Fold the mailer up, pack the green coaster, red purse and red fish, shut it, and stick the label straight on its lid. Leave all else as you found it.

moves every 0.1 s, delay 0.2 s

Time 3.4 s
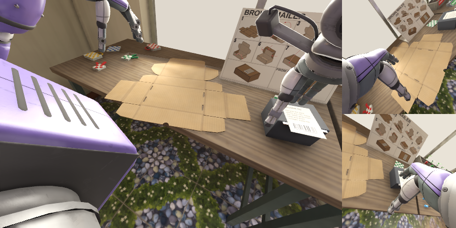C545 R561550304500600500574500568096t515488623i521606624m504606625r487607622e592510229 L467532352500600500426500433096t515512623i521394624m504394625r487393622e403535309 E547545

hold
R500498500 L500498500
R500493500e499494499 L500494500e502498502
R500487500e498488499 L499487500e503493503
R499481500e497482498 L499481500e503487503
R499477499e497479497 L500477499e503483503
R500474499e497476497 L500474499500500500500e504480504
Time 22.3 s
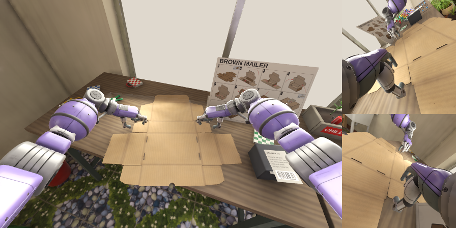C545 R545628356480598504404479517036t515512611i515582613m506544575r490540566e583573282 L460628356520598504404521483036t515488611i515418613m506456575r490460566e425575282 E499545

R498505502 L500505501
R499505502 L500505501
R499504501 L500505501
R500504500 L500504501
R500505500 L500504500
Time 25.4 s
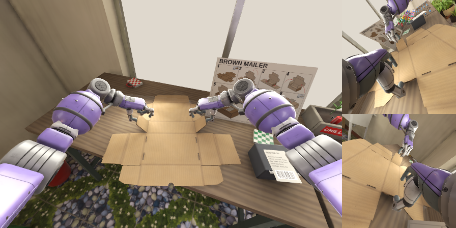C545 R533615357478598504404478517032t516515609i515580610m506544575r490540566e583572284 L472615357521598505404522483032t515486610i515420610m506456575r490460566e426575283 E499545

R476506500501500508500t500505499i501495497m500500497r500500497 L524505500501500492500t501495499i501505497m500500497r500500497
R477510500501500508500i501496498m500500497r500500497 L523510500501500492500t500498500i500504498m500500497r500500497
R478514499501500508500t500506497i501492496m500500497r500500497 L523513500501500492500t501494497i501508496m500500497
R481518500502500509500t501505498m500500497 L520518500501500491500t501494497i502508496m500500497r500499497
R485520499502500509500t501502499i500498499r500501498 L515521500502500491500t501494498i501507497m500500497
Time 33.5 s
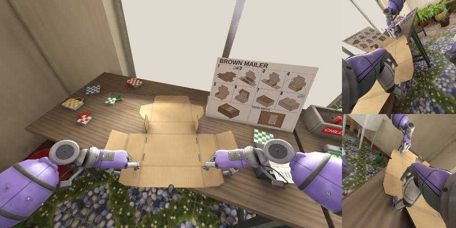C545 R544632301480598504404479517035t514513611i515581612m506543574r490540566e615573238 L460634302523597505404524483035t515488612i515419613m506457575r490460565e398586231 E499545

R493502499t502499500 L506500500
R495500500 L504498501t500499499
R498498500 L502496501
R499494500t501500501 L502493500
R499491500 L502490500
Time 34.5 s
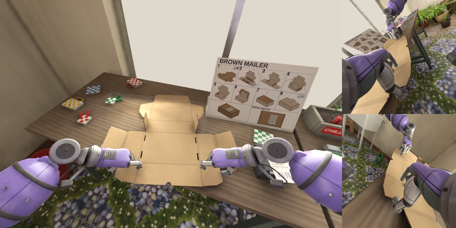C545 R540626301480598504404479517037t515510612i515581612m506543574r490540566e616571239 L464627302524597505404524484036t514488611i515419613m506457575r490460565e397584233 E499545

R487484500t500503499 L513482500t501499500
R485485501500501501500t500501500 L515484500
R483487501500500502500t500503496i500498496 L517486500i501502496
R481489500500500504500t500503500i500497500 L519489500500500498500t500496500i500504500m500500499
R480492499501500505500t500501498i500499498 L520493500500500497500t501491499i501508500m500500497r500500498
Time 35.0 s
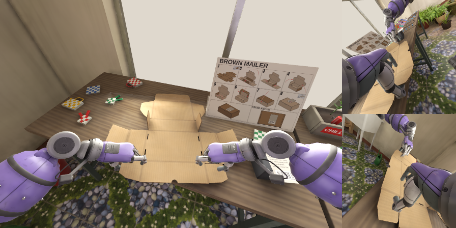C545 R534618301479598504404478518035t515513611i515581612m506543574r490540566e615572242 L470618301524597504404524483035t515488612i515419612m506457575r490460565e398584237 E499545

R479496499501500506500t500501501i500498500 L522497499501500496500t501485497i501512499r500500497
R479501500501500506500t500506499i501493497m500500498r500500498 L522500499502500494500t501486497i502512497m500500497
R478506500501500507500t501503497i501497498m500500501r499500500e491512502 L522506499501500493500t501488498i502510497m500500497r500500497
R478511499502500507500i501498498m500500501r500500501e489514499 L521511499501500493500t499511501i501503498m500500503r500500503
R482516499502500508500t501500497i501497499m500500501r500500501e488516495 L518516499501500492500t499511501i500503498m500500503r500500503
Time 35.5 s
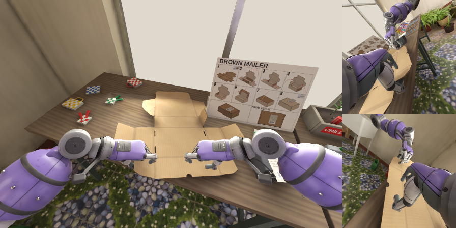C545 R523615301469595505407469517027t515518610i516575609m506543573r490540565e610578244 L482615301531595506406531484014t516474609i517433609m506456571r490460563e403590238 E499545

R486520499502501509500t501504499i501495500 L515520500502500491500t499513500m500500504r500500504
R490522500502501508500i500495500 L511522500502500491500t500500499i501506498m500499500r501500500
R494522500501500507500i500496500 L506521500502500493500t501491498i502509496m500500497r500500497
R497519500t500502500 L503519500t501484497i502512494r500500497
R499515499t500502500 L502515500500500499500t502483494m500500497r500500497
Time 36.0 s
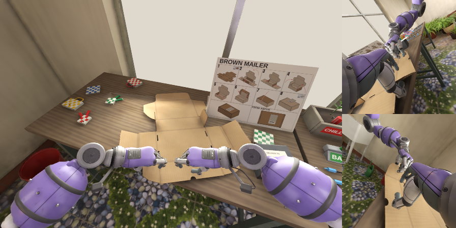C545 R514625301456589508412455517020t517522606i517570608m506543574r490540566e604586240 L490625301545589508412545485021t515484610i518440606m506456573r490460565e410596234 E499545

R499508500501500500500i500499500 L501508499t501497498i498487504m500500502r500500503
Rt500503499i501496498m500500498r500500499 Lm500501503
Rt500507498i501492497m500500497r500500497 Lt500506501m500500503
R500501499t500508498m500500497 Lm500500502
Rt500500501i499504502m500500502r500500501 Lt500501500m500499501
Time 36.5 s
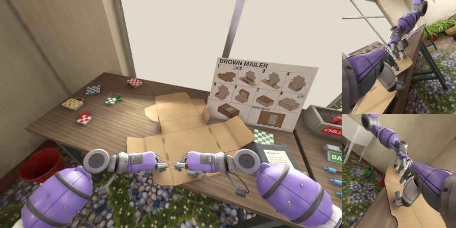C545 R513629301454588509413453516015t517525606i518566607m506543573r490540566e602588239 L491630301547588508413547485011t517472606i518435607m506457573r490460565e412597233 E499545

Rm500500502
R503499501500499500500m500500502 L501499501
R517495507499495498500m500500501 L509492505499498503500
R532492514499491496500 L520484510498496506500t499503500i499497500
R541489518500489496500 L531475516498496508500t499509500i499491500
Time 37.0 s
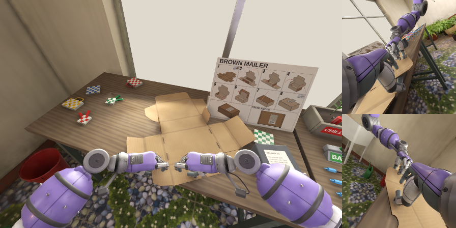C545 R514629301454588508413453515014t517527606i517568608m506543574r490540566e603587240 L492630301546588508413547485015t517474607i517432607m506456574r490460566e412597234 E499545

R542489517500489496500 L538470520498496508500t498513503i498487505
R541489517500489495500 L539469523498496508500t496513504
R538487515499490494500 L537470527497496508500t497511503
R524478506499497490500 L528479538497495508500t497507502i500498501
R508471495500505486500 L517490547498495507500t500503502
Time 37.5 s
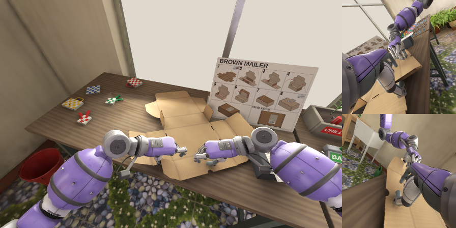C545 R536624309461592499408461497014t517526606i517568608m506543574r490540566e607579249 L509616311532594507408533477037t515490610i515419612m506456574r490460566e425597255 E499545

R499479488500508488500 L504499551498496507500t502496501
R497493486500509492500e515484490 L496507552498496508500t502494500
R497502485500509494500e513487488 L494516552498496508500
R497505484499509495500t500497500i500502500 L495523546498496508500
R492512480499512495500 L498531532498495508500
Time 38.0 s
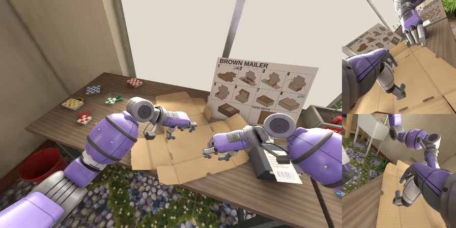C545 R540615306479598501402479507014t517526606i517568608m506543574r490540566e616569245 L513614337517598504407518468037t515489612i515418613m506456574r490460566e439588275 E499545

R486520477499516496500 L501535516499495507500
R481522481500519498500t499497500i499503499 L502532507499496508500
R478520488500519500500 L502524503499496508500
R478515496500519501500t499495500i499505500 L502516501
R479512500501520501500t500497500i500503500 L500513500500499501500
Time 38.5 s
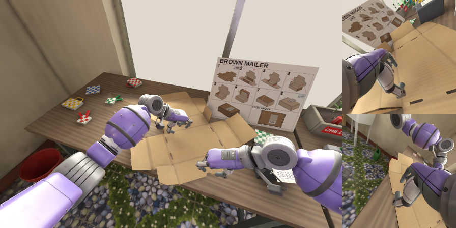C545 R534623296487599505407486533020t517522606i517571608m506543574r490540566e616571238 L512629349503600501408503461036t515488612i515418613m506456574r490460566e448585281 E499545

R481508503502520502500t500495501i500505500 L500510499
R485506504502520502500t500497500i500503500 L500512499
R491504506501519502500t499495503i499505503 L500512499
R495504507501520501500t499498501i499502501
R498503507502520501500t499497503i499504504 L500512499499500500500t500500502i499500501
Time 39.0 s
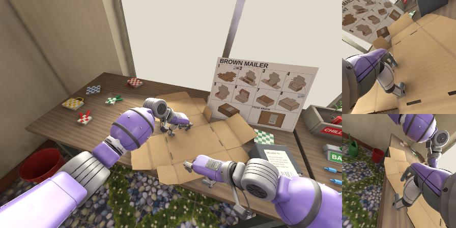C545 R524629297486598511425482564029t516516607i516577608m506543574r490540566e606586230 L513633349500600501409501459036t515488611i515418612m506456574r490460566e449585281 E499545

R500502506502519501500t499497503 Lt500499502
R503503505501519500500t500498503
R503504504501519500500i500500501
R503502503501512500500
R501501502 Lt501498502
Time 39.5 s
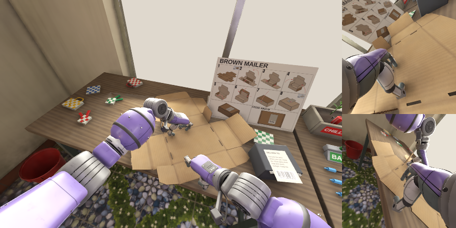C545 R524630300489598517453480586036t515512611i515582612m506543574r490540566e592597217 L513633349500600501409500459037t515489611i515419612m506456574r490460566e449585281 E499545

Li500499502
Lt501498503
hold
Lt501497502
Li500498501
R500500503 Lt501496502i500497501
hold
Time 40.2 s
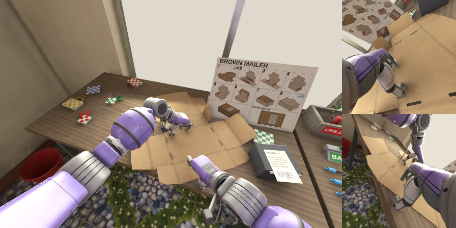C545 R524630300491598519459479589036t515512612i515582613m506543574r490540566e590598216 L513633349500600501409500459037t515490611i515419613m506456574r490460566e449585281 E499545

hold
Li499497501
Lt500496502
R501495501 L499508499t500495502
R501485499 L499500499i499496501
R505481501500496500500 L502492490
R511486506500490500500 L509485473500499499500t501497501i500498500
